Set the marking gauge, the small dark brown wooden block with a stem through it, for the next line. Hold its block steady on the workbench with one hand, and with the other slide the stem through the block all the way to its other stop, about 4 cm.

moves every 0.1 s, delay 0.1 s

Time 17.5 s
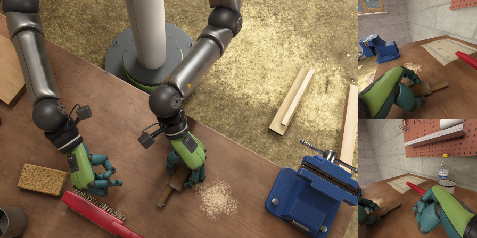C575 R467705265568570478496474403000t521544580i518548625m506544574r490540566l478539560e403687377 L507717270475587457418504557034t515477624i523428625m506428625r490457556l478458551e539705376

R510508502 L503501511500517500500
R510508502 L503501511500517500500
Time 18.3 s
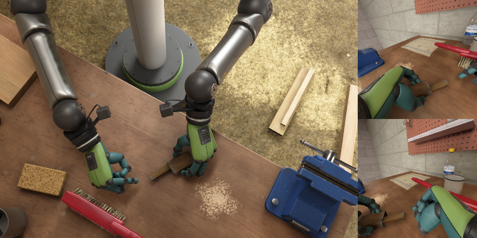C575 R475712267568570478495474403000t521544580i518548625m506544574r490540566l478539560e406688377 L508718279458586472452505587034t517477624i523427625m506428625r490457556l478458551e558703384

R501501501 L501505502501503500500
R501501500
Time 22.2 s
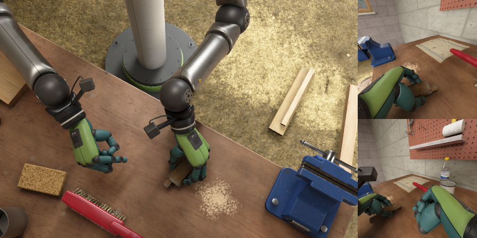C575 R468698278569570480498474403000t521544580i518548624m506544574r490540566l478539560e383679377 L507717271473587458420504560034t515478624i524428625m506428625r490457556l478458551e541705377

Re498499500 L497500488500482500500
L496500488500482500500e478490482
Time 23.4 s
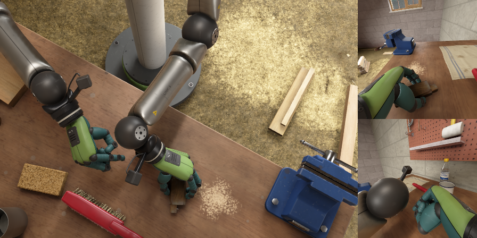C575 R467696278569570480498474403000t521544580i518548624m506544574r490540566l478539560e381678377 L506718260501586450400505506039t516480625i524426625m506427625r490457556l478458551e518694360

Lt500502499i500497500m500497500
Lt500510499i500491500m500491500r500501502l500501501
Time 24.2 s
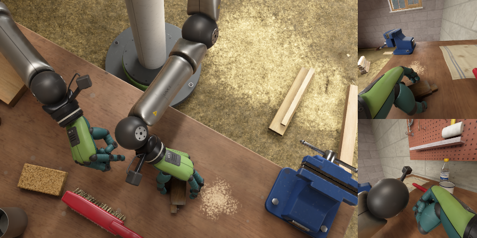C575 R467696278569570480498474403000t521544580i518548624m506544574r490540566l478539560e381678377 L506719260501586450400505505058t515490624i523416625m506417625r490460565l478460558e517694360

L500493502
L501488505l501500501
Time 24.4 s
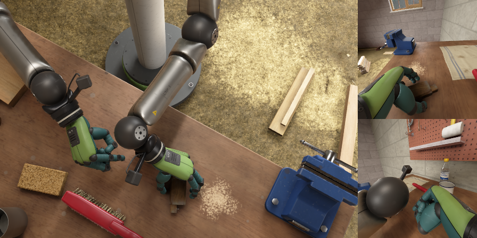C575 R467696278569570480498474403000t521544580i518548624m506544574r490540566l478539560e381678377 L506718260501586450400504505058t515490624i523416625m506417625r490460566l478461558e517694360

L501481509
L502475514
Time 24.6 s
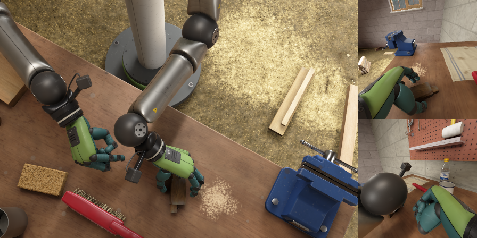C575 R467696278569570480498474403000t521544580i518548624m506544574r490540566l478539560e381678377 L506713262501586450400504505058t515490624i523416625m506417625r490460566l479461559e518694361

L503470519
L504471523e510504504
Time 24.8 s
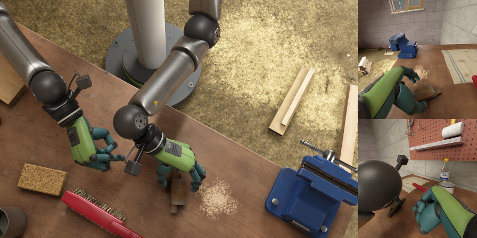C575 R467696278569570480498474403000t521544580i518548624m506544574r490540566l478539560e381678377 L507707266501586450400505505058t515490624i523416625m506417625r490460566l479461559e520695362

L505473527e512505505
L506478528
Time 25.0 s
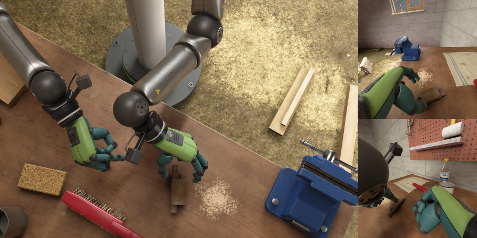C575 R467696278569570480498474403000t521544580i518548624m506544574r490540566l478539560e381678377 L507702270501586449400505505058t515490624i523416625m506417625r490460566l479461559e521696362

L505481526
L504487521
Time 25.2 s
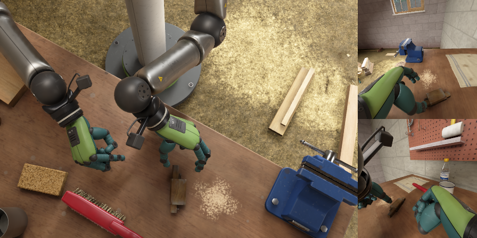C575 R467696278569570480498474403000t521544580i518548624m506544574r490540566l478539560e381678377 L508697276501586449400505505058t515490624i523416625m506417625r490460566l479461559e523697363

L504492514
L503496507e498503504
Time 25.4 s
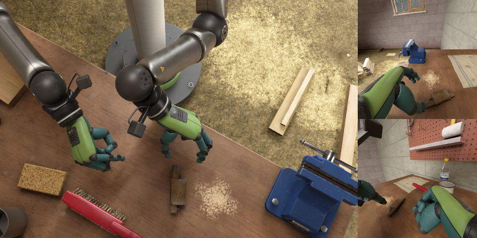C575 R467696278569570480498474403000t521544580i518548624m506544574r490540566l478539560e381678377 L509695280501586449400505505058t515490624i523416625m506417625r490460566l479461559e524698365

hold
hold
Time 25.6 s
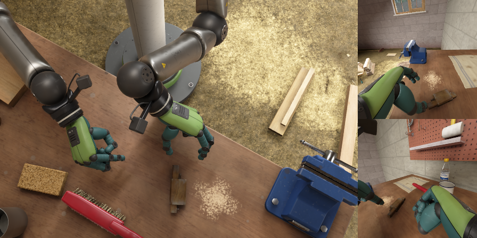C575 R467696278569570480498474403000t521544580i518548624m506544574r490540566l478539560e381678377 L509694281501586450400505505058t515490624i523416625m506417625r490460566l479461559e524699366

hold
hold
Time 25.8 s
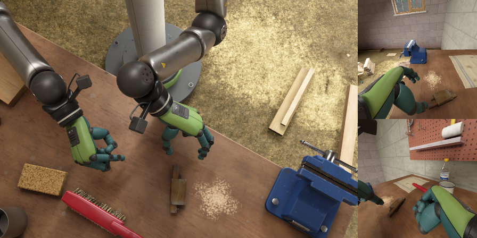C575 R467696278569570480498474403000t521544580i518548624m506544574r490540566l478539560e381678377 L509694281502586450400505505058t515490624i523416625m506417625r490460566l479461559e524699366

hold
hold
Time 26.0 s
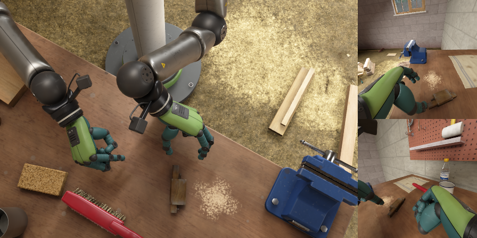C575 R467696278569570480498474403000t521544580i518548624m506544574r490540566l478539560e381678377 L509694281502586450400505505058t515490624i523416625m506417625r490460566l479461559e524699366

hold
hold
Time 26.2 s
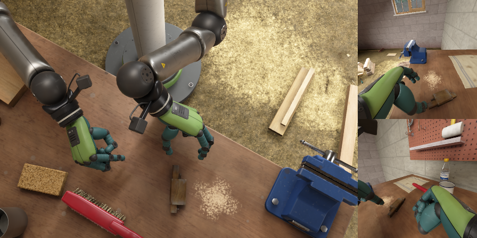C575 R467696278569570480498474403000t521544580i518548624m506544574r490540566l478539560e381678377 L509694281502586450400505505058t515490624i523416625m506417625r490460566l479461559e524699366

hold
hold
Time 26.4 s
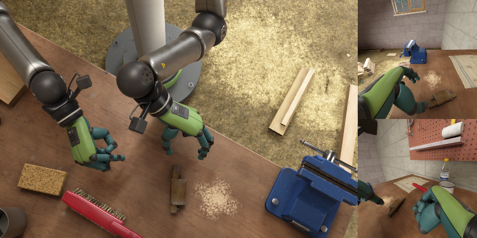C575 R467696278569570480498474403000t521544580i518548624m506544574r490540566l478539560e381678377 L509694281502586450400505505058t515490624i523416625m506417625r490460566l479461559e524699366

done
